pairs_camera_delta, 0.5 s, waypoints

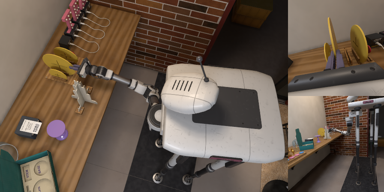R -490 -198 1569, -95 -18 25, 28 -86 43, 5. Base. Camera 2317, 5 -43 -90

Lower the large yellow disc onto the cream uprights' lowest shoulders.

position x=+0 y=-5 z=-9 rotation rx=+0.1 ry=+0.1 rz=+0.1 grip=-5 | base forward=+0 left=+0 turn_left=+0.0
